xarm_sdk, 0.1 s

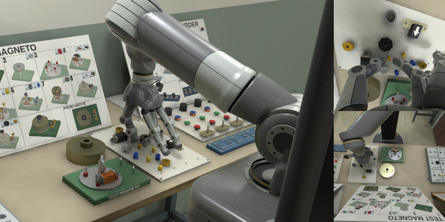R 631 -166 34, -7 -1 -100, -98 -17 7, 17, tips 0 -21 175, 30 115 164, 0 19 178, -30 114 166. Camera -412 871 778, 62 -68 -40, -70 -71 11
arm.set_servo_cartesian([630.7, -166.3, 34.2, 176.1, 0.0, -79.9])
arm.set_gripper_position(93)
arm.move_thumb(0.0, -21.2, 175.4)
arm.move_index(30.3, 114.9, 164.4)
arm.move_middle(0.0, 18.9, 178.0)
arm.move_ring(-30.3, 114.3, 165.8)

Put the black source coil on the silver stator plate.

arm.set_servo_cartesian([630.7, -166.2, 39.1, 176.2, 0.1, -79.9])
arm.set_gripper_position(97)
arm.move_thumb(0.0, -21.3, 175.5)
arm.move_index(30.3, 121.9, 159.3)
arm.move_ring(-30.3, 121.3, 159.8)
